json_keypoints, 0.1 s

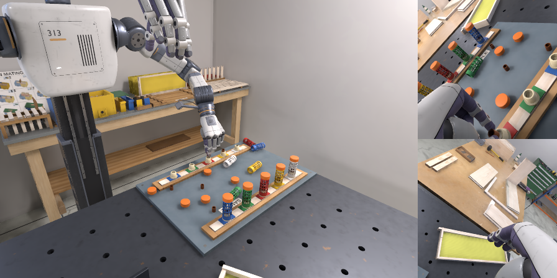R 633 30 1337, 0 0 -100, 100 0 0, 96, tips 15 -12 123, 21 106 124, 4 106 125, -13 107 122, -28 104 102. L 409 325 929, 1 -1 -100, -94 35 -1, 1, tips 15 -34 124, 16 -55 126, 7 -45 63, -10 -42 56, -22 -42 51. Base. Camera 1039 -214 1378, -69 59 -43, 65 76 1
{"right": {"points": [633.5, 29.9, 1457.1, 575.4, 29.9, 1337.1, 691.4, 29.9, 1337.1], "thumb": [15.0, -12.0, 123.1], "index": [21.1, 105.6, 124.2], "middle": [4.0, 106.3, 125.3], "ring": [-12.5, 106.7, 121.6], "little": [-28.1, 104.4, 102.2]}, "left": {"points": [407.8, 325.6, 1049.2, 398.8, 328.6, 929.1, 418.3, 321.4, 929.3], "thumb": [15.0, -34.1, 124.1], "index": [16.1, -54.9, 125.6], "middle": [6.5, -44.8, 62.8], "ring": [-10.0, -42.2, 56.1], "little": [-21.8, -41.7, 51.1]}, "base": [0.0, 0.0, 0.000]}

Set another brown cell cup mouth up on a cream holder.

{"right": {"points": [633.5, 30.0, 1457.1, 575.4, 30.0, 1337.1, 691.4, 30.1, 1337.0], "thumb": [14.9, -12.0, 123.1]}, "left": {"points": [411.5, 325.4, 1046.1, 400.9, 327.3, 926.1, 419.6, 320.4, 926.0], "thumb": [16.2, -46.3, 120.4], "index": [18.3, -42.4, 120.8], "middle": [6.5, -44.8, 62.6], "ring": [-10.4, -41.7, 56.5], "little": [-21.3, -41.2, 51.4]}, "base": [0.0, 0.1, 0.000]}
